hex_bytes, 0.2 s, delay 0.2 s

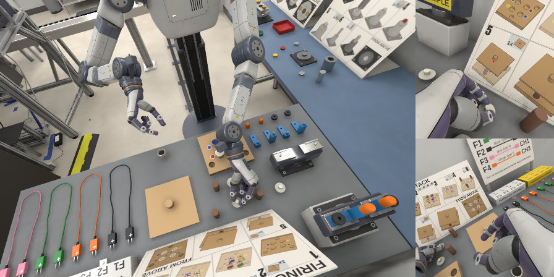R -225 469 355, 71 59 -39, -49 0 -87, 12, tips 15 28 125, 15 66 126, 7 43 74, -10 41 66, -21 39 60. L 15 643 161, -37 64 -67, -87 1 49, 2, tips 15 -35 125, 16 -59 125, 7 -44 73, -10 -41 65, -21 -39 59. Base. Camera 665, -11 84 53, 99 13 0

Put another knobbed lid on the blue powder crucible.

800800800800800800DFF8008008008008008008008008008008008008008008008198F76B37EB7FE811FFF8008008008008008008008007F07F47F47F4800800800800800800
